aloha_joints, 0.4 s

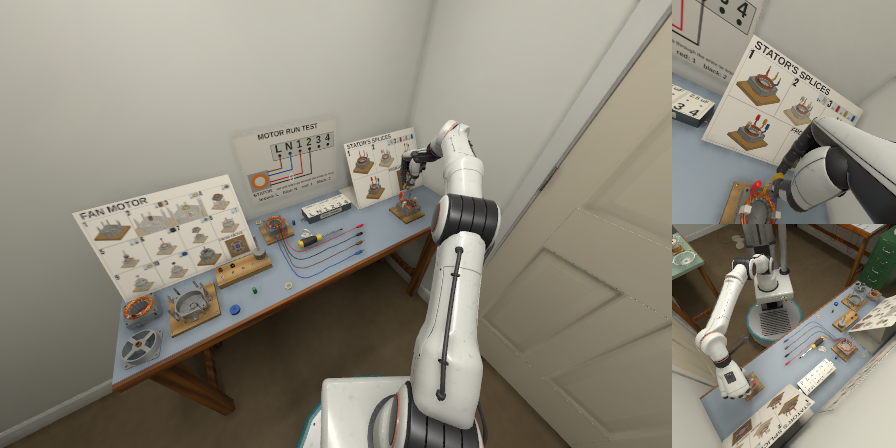R joints 19 49 44 8 65 -60, 860 -173 139, 3 3 -100, 97 25 4, 0, tips 21 51 176, 23 80 178, 9 64 89, -15 60 80, -31 60 72. Torso joints 371. Base. Head -1 42. Camera 27 153 665, 74 -2 -67, -2 -100 0
[0.336, 0.861, 0.771, 0.143, 1.138, -1.045, 0.00, 0.021, 0.051, 0.176, 0.023, 0.080, 0.178, 0.009, 0.064, 0.089, -0.015, 0.060, 0.080, -0.031, 0.060, 0.072, 0.371, 0.000, 0.000, 0.000, -0.024, 0.735]

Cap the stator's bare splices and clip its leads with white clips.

[0.337, 0.866, 0.784, 0.161, 1.104, -1.048, 0.00, 0.023, 0.064, 0.172, 0.025, 0.068, 0.175, 0.009, 0.064, 0.089, -0.015, 0.061, 0.080, -0.031, 0.060, 0.072, 0.371, 0.000, 0.000, 0.000, -0.023, 0.736]
